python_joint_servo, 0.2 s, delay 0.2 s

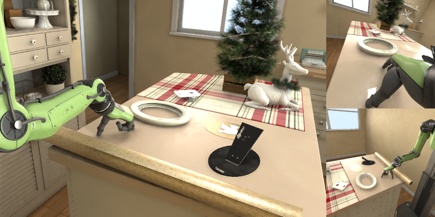R joints -18 16 110 -53 51, 409 -242 10, 18 25 -95, 82 -57 1, 71, tips 23 -12 122, 15 105 123, 6 44 74, -10 40 66. Torso joints 939. Camera -283 -699 443, 85 36 -39, 41 -91 5
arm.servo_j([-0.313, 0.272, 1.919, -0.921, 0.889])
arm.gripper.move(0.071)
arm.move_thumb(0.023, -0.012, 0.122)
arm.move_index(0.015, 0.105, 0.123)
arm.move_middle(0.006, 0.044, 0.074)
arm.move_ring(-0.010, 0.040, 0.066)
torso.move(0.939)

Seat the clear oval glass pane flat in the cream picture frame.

arm.servo_j([-0.259, 0.197, 1.821, -0.779, 0.982])
arm.gripper.move(0.053)
arm.move_thumb(0.021, -0.008, 0.123)
arm.move_index(0.017, 0.096, 0.126)
arm.move_middle(0.006, 0.044, 0.075)
